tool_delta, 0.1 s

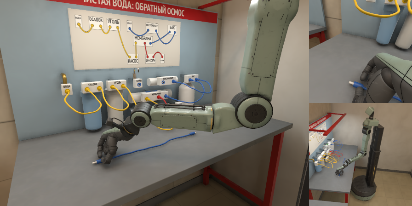R -210 387 639, -38 89 -25, -52 2 86, 10, tips 22 36 129, 24 76 131, 8 53 90, -14 49 80. Base. Camera 396, 0 24 97, 100 1 0

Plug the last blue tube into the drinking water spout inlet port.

R497500512500500500494t500504500i501495500m500500500r500500500
